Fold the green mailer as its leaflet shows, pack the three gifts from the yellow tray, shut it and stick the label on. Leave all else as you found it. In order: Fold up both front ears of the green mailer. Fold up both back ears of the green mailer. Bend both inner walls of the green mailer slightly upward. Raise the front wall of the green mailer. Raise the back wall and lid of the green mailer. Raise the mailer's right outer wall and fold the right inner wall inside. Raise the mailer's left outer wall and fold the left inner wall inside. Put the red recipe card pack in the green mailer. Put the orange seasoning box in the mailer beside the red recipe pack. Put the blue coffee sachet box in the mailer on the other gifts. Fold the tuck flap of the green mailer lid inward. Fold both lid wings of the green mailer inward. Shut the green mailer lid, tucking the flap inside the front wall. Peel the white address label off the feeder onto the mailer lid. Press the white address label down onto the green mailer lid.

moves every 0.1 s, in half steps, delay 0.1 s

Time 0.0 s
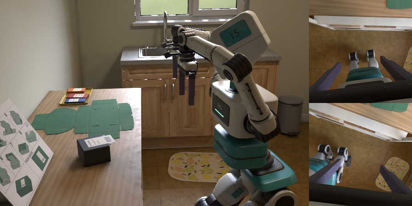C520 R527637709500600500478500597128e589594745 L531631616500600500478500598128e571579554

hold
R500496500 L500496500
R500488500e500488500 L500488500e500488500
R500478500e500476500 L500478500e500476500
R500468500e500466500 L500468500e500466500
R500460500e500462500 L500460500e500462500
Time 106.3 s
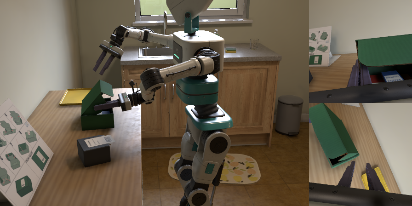C520 R415626720456583467412466532037e474590808 L420653653403512479478497598003e494604605

R522514399548458474540
R524522391546460477540e447456330
R521522400540464477532
R518516416533470482500
R513512441524480489500
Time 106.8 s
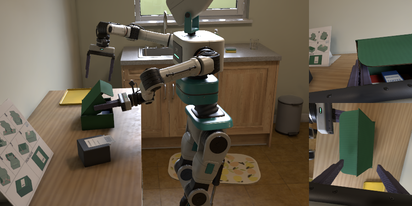C520 R421631694486599494402485486108e461580764 L420653653403512479478497598003e494604605

R504504471511490497500
hold
hold
hold
R500528500498500496500
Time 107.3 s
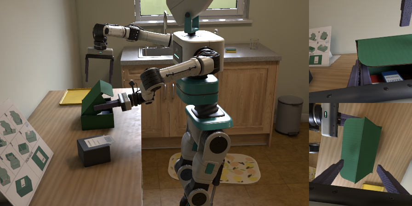C520 R421631690488599498403488481108e462579757 L420653653403512479478497598003e494604605

R499556501500500492500
R496572502502502489500
R496572502504500487500
R496564499502500489500
R496546499501500493500 L499502499500500500533
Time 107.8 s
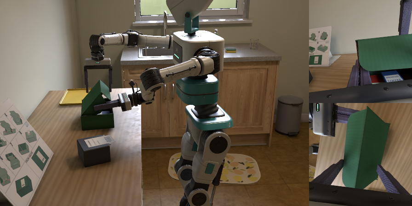C520 R421648690499600500402499482109e461589754 L420653653403512479478497598003e494604605

R497524500500500497500
hold
R499504501500500500497
R500502500501500499509
R500502500
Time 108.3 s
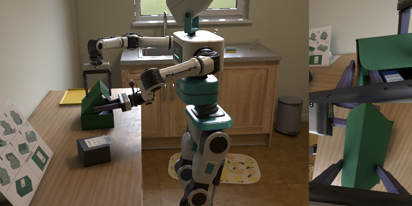C520 R420651690500600500402500481109e461591753 L420653653403512479478497598036e494604605

L507498501
L539494508e508518491
R501502501500500500490 L573490512e515534487
L589486492504498501500e534546466
Re501494499 L588484464506496503500e560552441
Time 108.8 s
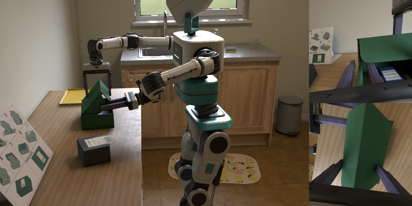C520 R420651690499600500402499481108e461591754 L434651653403513479478495597036e498610600

L565486424509494505500e588542418
R500504500 L539488395515490511500
R503514500500500497508 L531488404532480518500
R503524500 L536490425549470526500e557542473
R504532501 L541492435558466529500e556562489
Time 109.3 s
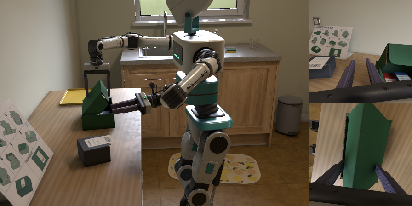C520 R420652690498600499402498482100e461590754 L447648631406507467466468589036e519619583

R507536501503500494500 L545492436559464530500e565570492
R507536501502500491500 L544494434557464530500e571572497
R504534501502500491500 L540498433557464530500e572566501
R504534501502500489500 L532504432557466530500e571556505
R506530503502500489518 L525510428557466530500e567548510
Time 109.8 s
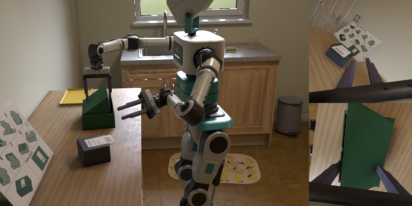C520 R420657690499600499402499482108e460593753 L458647613420509441460419542036e538636582

R514526505502500489500 L517518428558466529500e560544514
R519520506504500490500 L507528433555466529500e552544520
R519522506 L495544446543472524500e542546528
R517516505501500493500 L486554462532480516500e531544531
R517494505499500499500 L488538481517490508500e516528521
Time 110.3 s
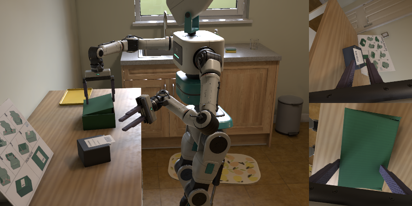C520 R423660691502600500402502482127e460595755 L459656597434523428475404491036e551648588

R522472506500498503500
R543458509500500503500
R570462513500500500500
R583480516e499488543 L500500500
R580500516e500496538 L500500500
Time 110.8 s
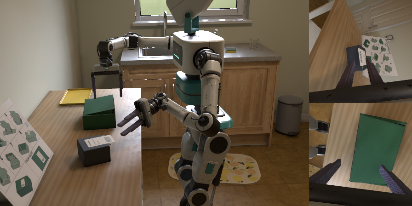C520 R437652693499600500402499481126e460591765 L459658596435524428476403489036e552649588

R559518513e500508524
R534532507500500500500e499516513
R514538502499500504500e500514511
R506538500499500507500
R503532500499500507500
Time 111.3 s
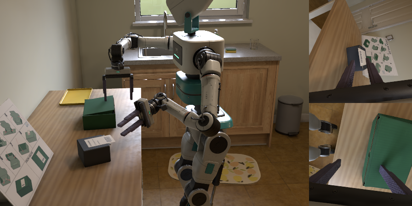C520 R446660695496600499402496482126e460594770 L459658596435524428476404489036e552650588

R500526500499500501500
hold
R499500501
R496466502
R483430504499500499460
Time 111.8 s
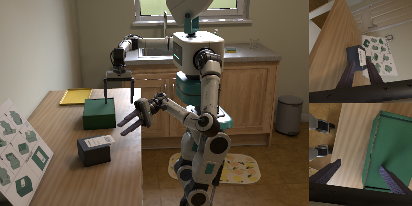C520 R445660695495600499402495482126e460594770 L459658596435524428476404489036e552650588

R450426514490498502460
R413442526482498502460
R394458536476498502460
R390464537475498504460e509498549
R390466535475498507460
